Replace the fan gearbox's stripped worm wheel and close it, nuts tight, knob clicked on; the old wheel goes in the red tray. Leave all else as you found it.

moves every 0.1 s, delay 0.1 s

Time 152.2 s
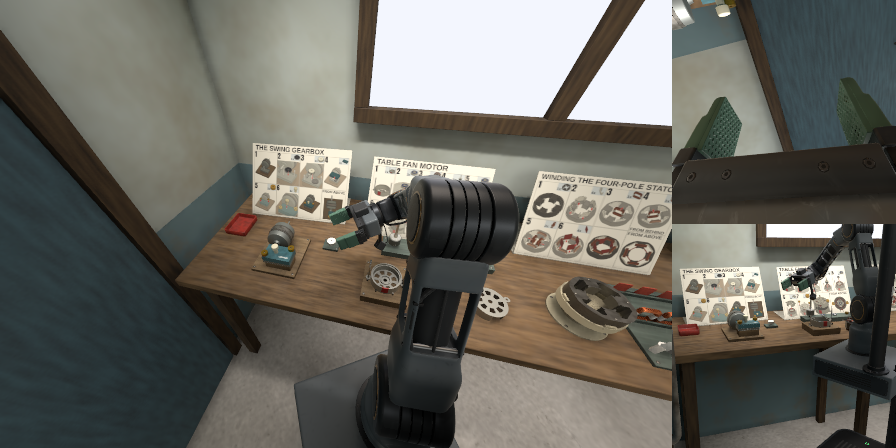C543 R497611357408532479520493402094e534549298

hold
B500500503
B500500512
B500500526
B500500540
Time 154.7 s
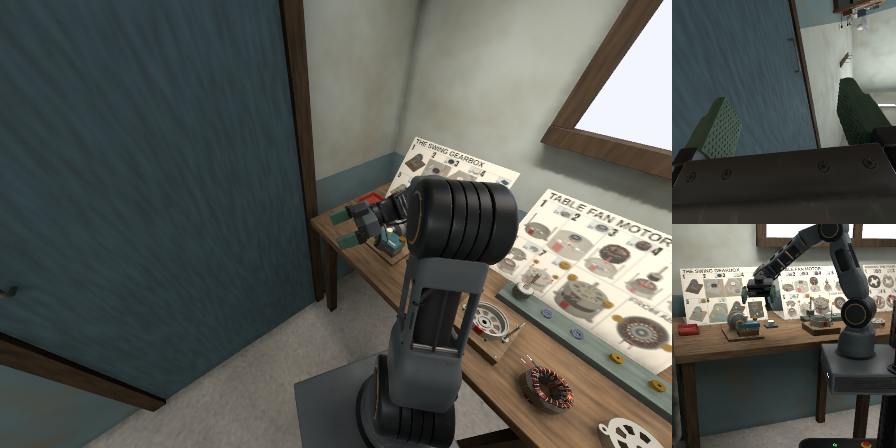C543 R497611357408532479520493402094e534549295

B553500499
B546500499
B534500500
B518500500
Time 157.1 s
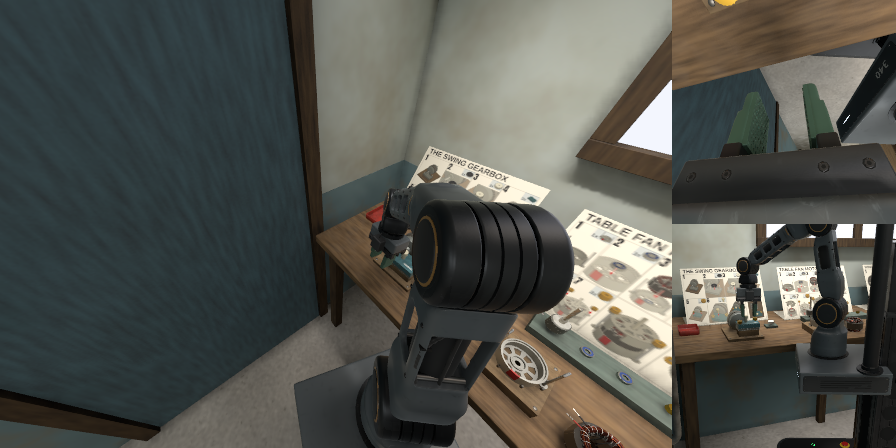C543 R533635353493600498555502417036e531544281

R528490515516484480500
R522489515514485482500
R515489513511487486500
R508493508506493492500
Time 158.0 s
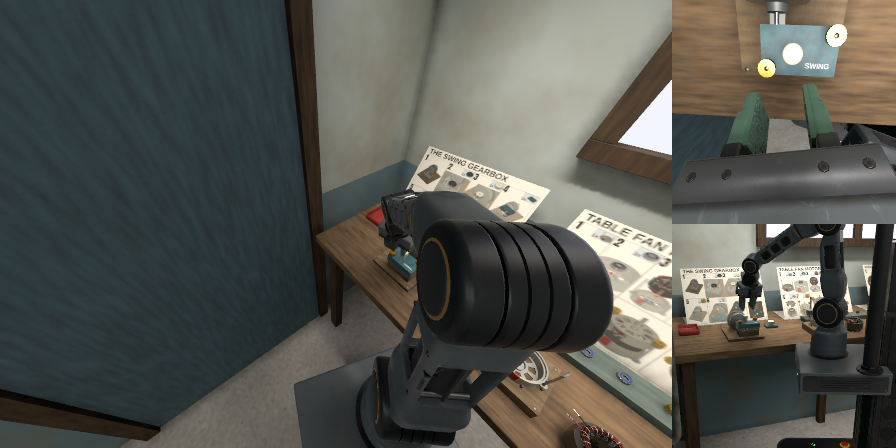C543 R545630360521595524576500435036e530543273

R515506510501486499500
R521511514501481499500
R521515516502480499500
R515518511502486499500
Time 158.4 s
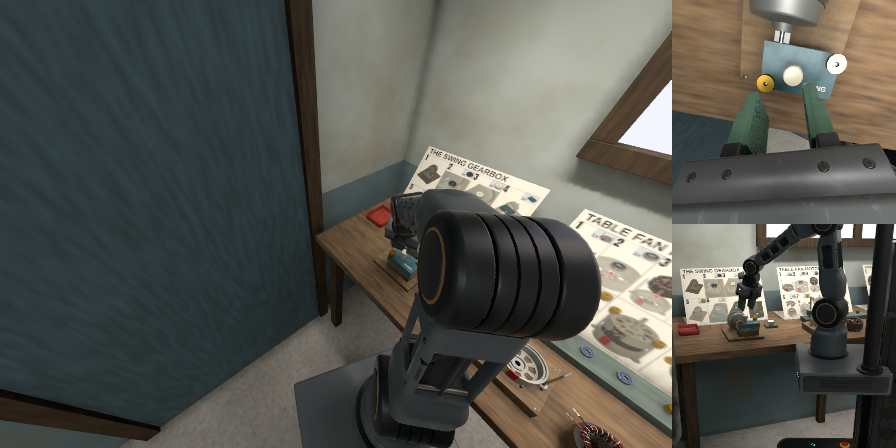C543 R550632364517594529586500450036e531543277

R507519504501493499500
R501518500
R500516500500500500464
R500510500
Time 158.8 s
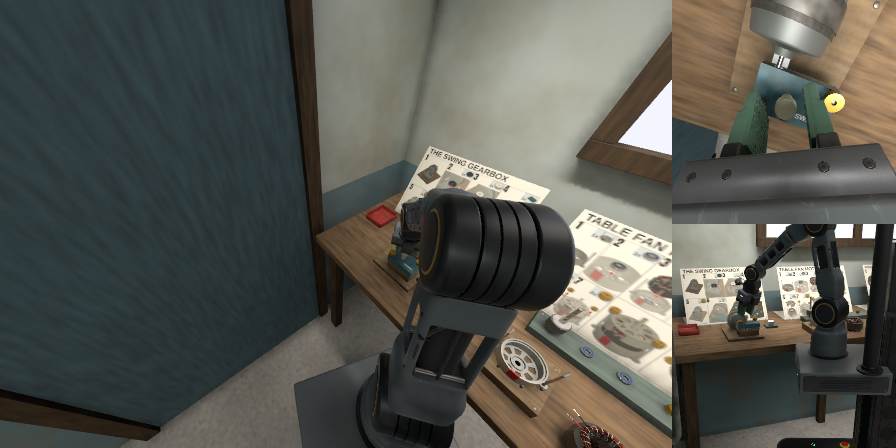C543 R554640367514594532592500462036e533544283

R500503500500500500500
hold
R500500500
hold
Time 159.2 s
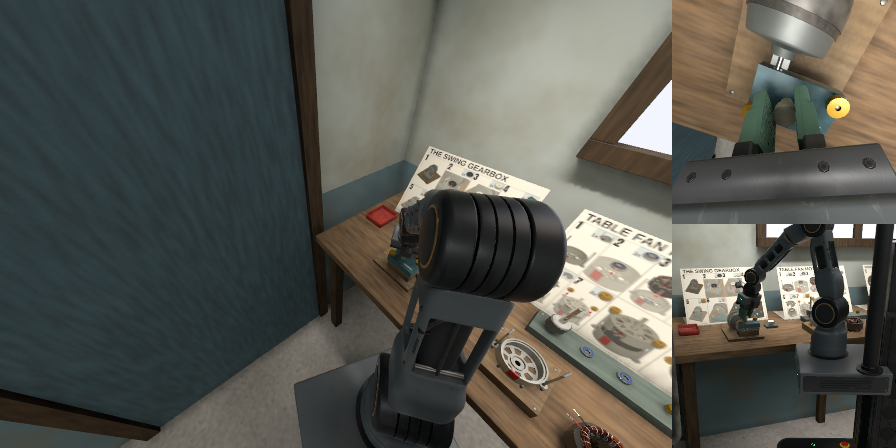C543 R554642367514594532592500462021e533545285

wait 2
R500492500
R500484501
R498479504
R494483510
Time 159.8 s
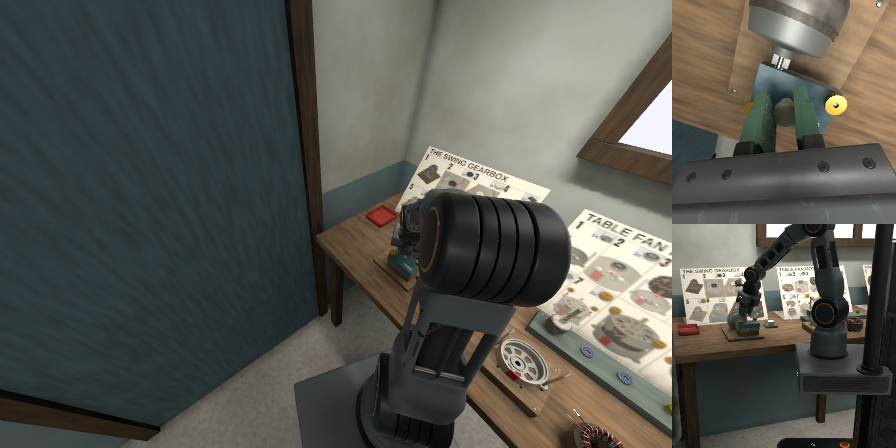C543 R554640367514594532592500462020e533544283

R487492524
R480502538
R477515545
R477524544
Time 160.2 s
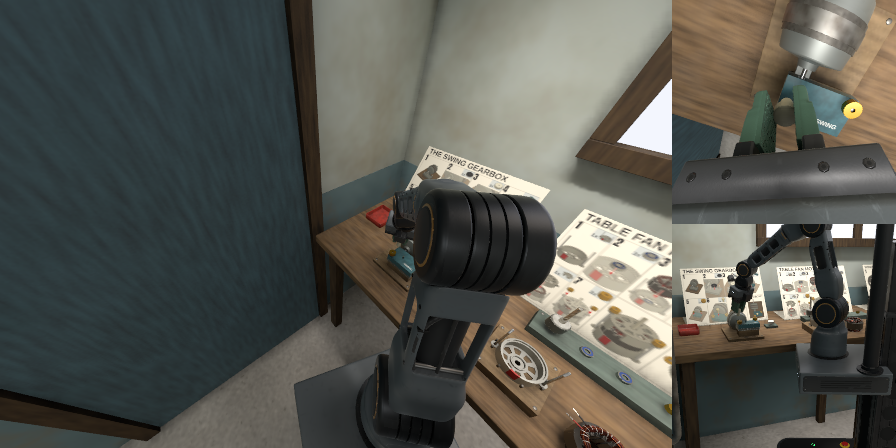C543 R549635377514594532592499462020e532546289

R479533539
R482539534
R488539523
R493535513
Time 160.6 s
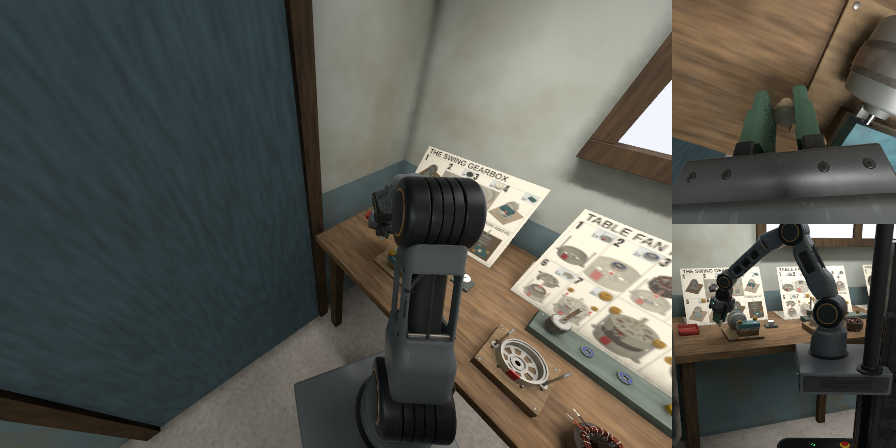C543 R540648393514594532592499462020e531554308

R497527505
R499518501500500500516
R501508499
hold
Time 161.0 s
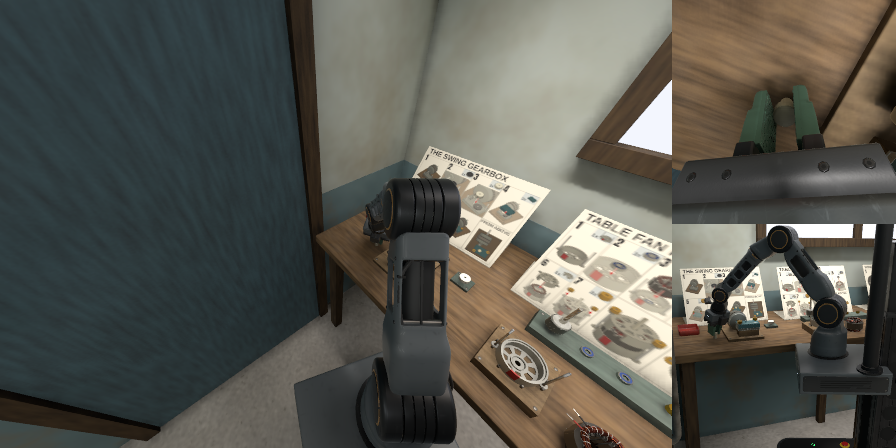C543 R538660397514594532592499462020e530559316

hold
R500500500
hold
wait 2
R500490500
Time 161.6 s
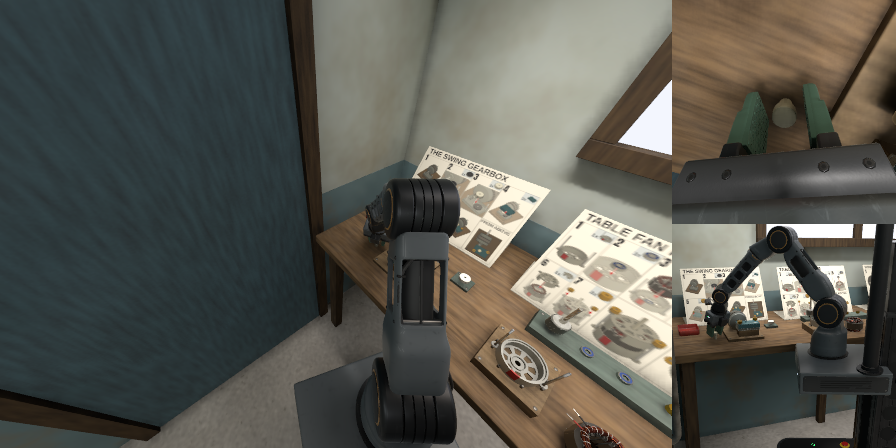C543 R538661397514594532592499462036e530559316

R500479499500501501496
R501471496500508503500
R502469492500518507500
R503472488500530511500
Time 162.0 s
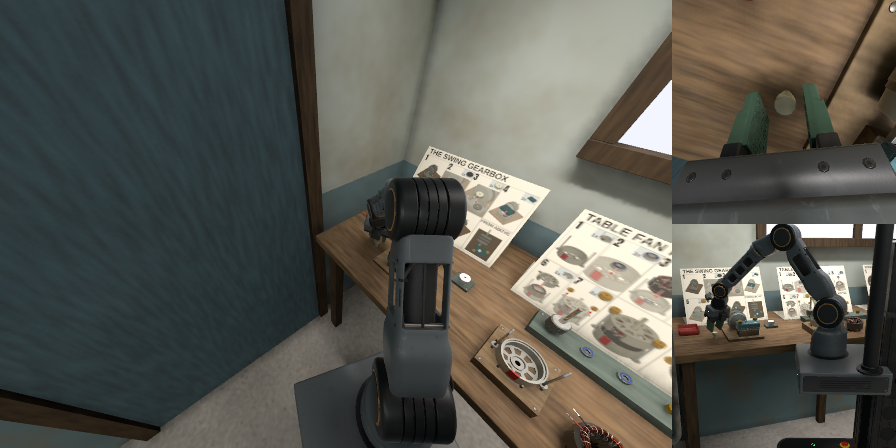C543 R538653396513594531591501458032e531556312

R504477483500540514500
R504483481499545514500
R504486481498546514500
R504489481498546513500
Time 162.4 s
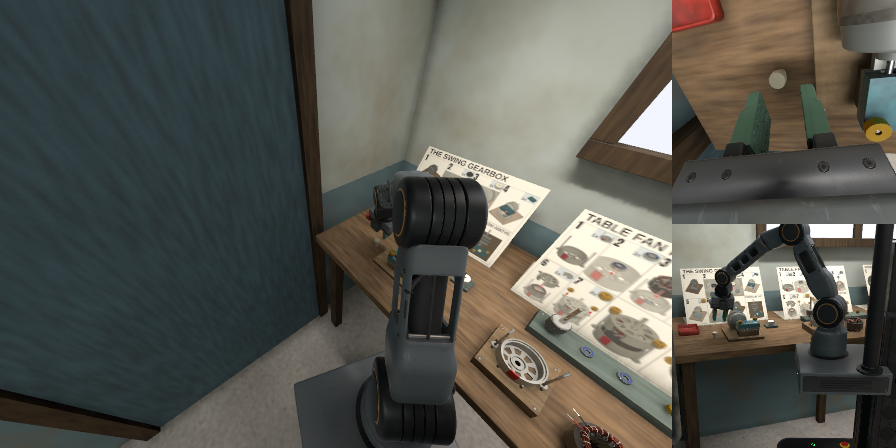C543 R540643389511596525555515418032e531552305

R504491481498546512500
R504492481497546510500
R505493482497546509500
R505496481496547508500
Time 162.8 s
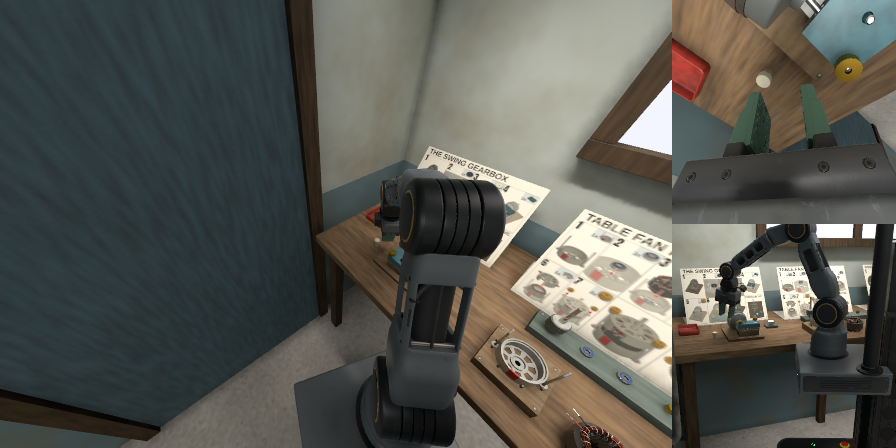C543 R542639381507599516488516402032e532549300

R504498481496547508500
R504500482496547506500
R504504482495546505500
R503511484495539504500
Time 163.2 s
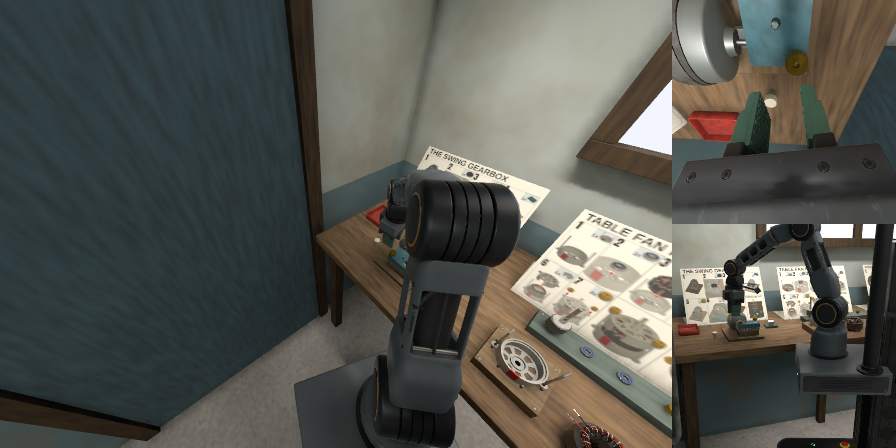C543 R543638374503600508433508427032e533548296

R503518488496530503500
R502520493498517501500
R501518498499506500468
R500511500500501500500
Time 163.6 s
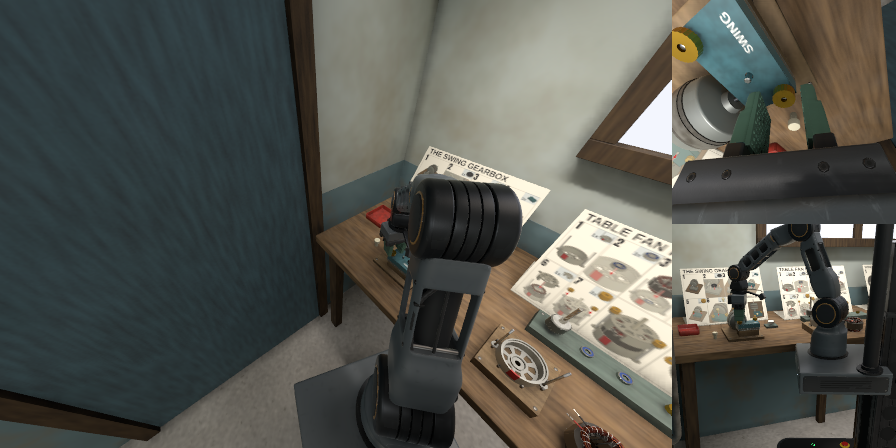C543 R545644368500600501404500471032e534549297

hold
hold
hold
hold
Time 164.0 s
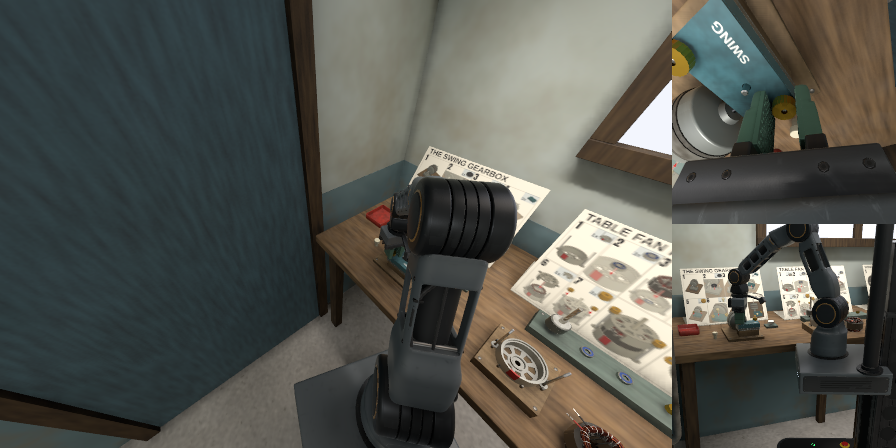C543 R545647368500600501404500472020e534549299

hold
hold
R500500500500477500500
R500500500500454500500
R500500500500444500500
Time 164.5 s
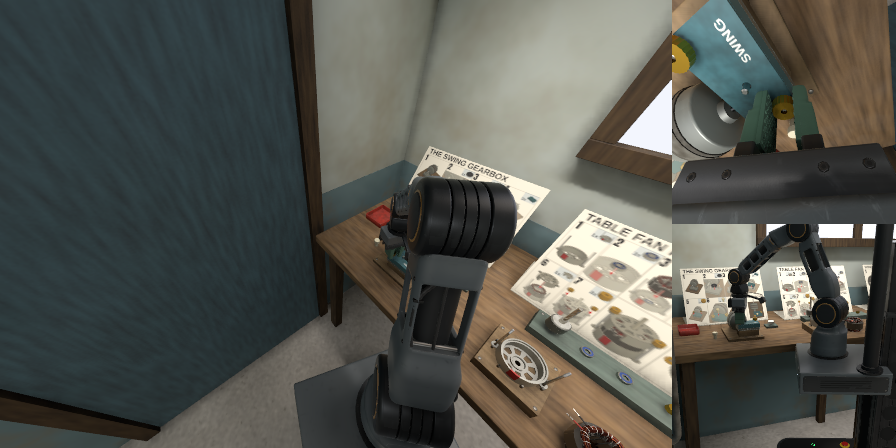C543 R545647368500600501408500461019e534549299

R500500500500443499500
R500500500500443499500
R499500500500444500500
R499500500500444500500
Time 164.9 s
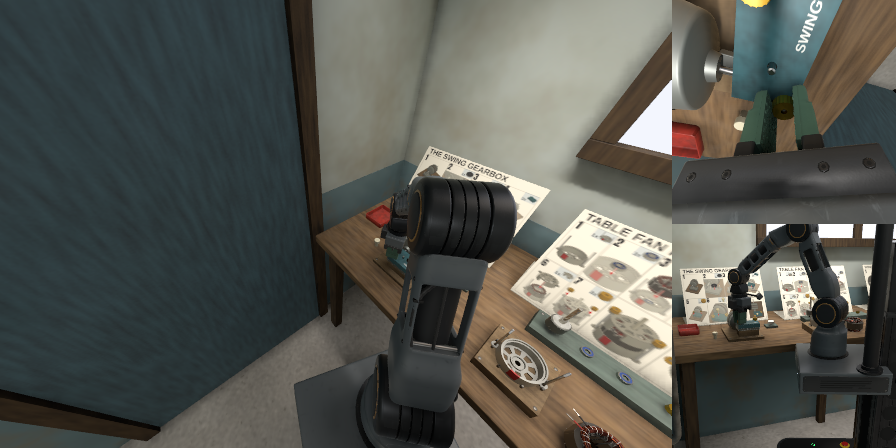C543 R545647368501600501467501405019e534549299

R499500499500443500500
R499500499500443500500
R499500499500444500500
R499500499500444500500
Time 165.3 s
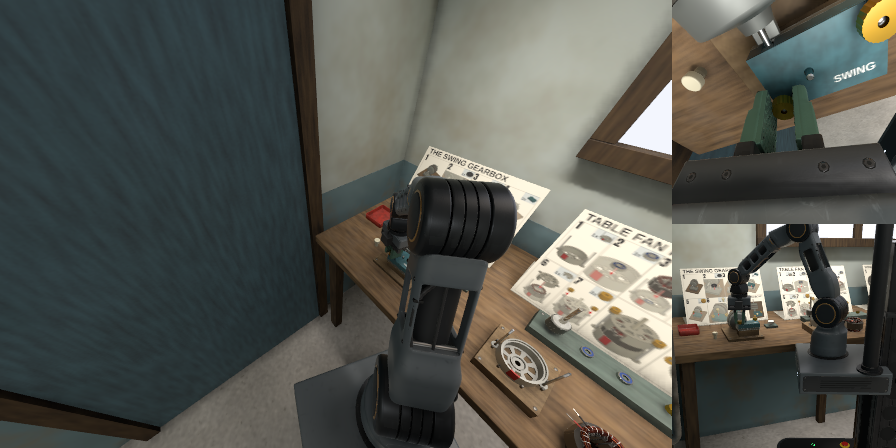C543 R545647368501600501548500412019e534549299

R500500499500443500500
R500500499500443500500
R500500499500444499500
R500500499500444499500
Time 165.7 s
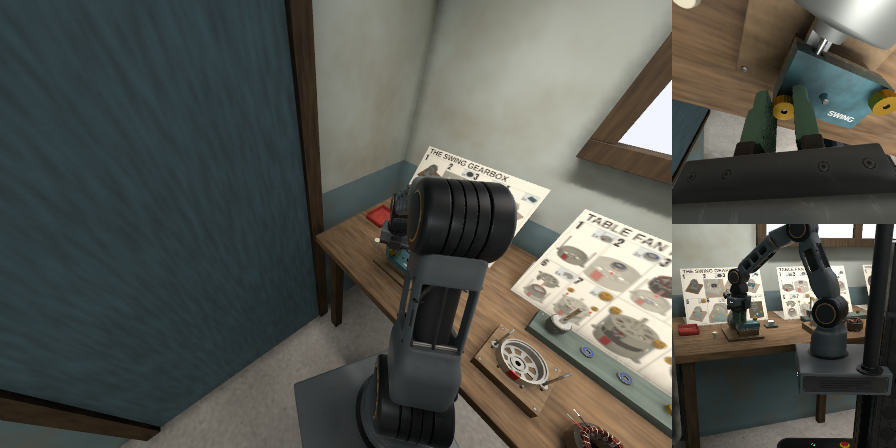C543 R545647368500600501597500476019e534549299

R500500498500443499500
R500500498500443499500
R500500499500443499500
R500500499500444499500
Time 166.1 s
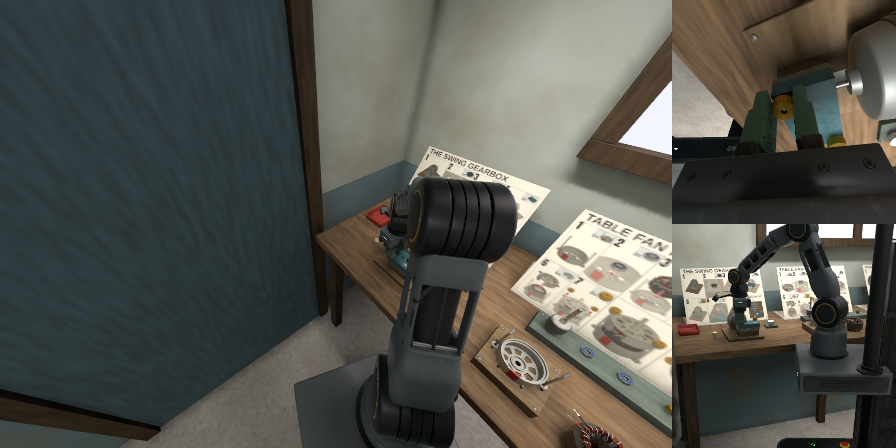C543 R545647368500600501583499556019e534549299

R501500499500444499500
R501500499500443499500
R501500499500443499500
R501500499500443499500
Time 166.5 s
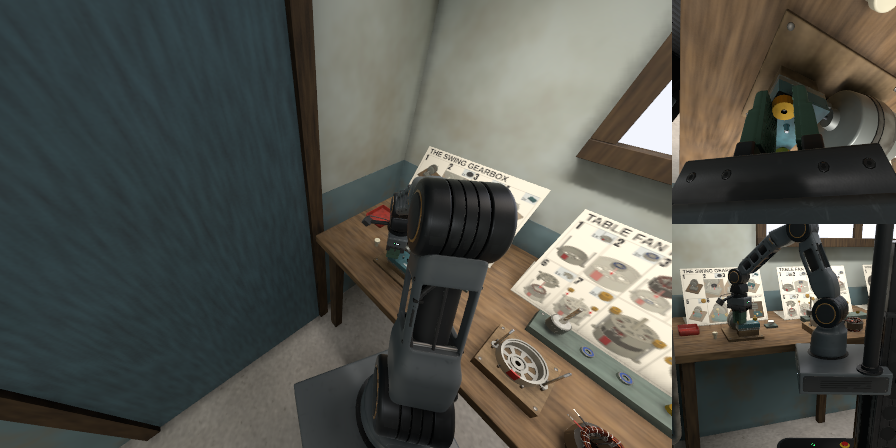C543 R545647368500600501515499599019e534549299

R501500499500444499500
R501500500500444499500
R501500500500447499510
R501500500500466499500
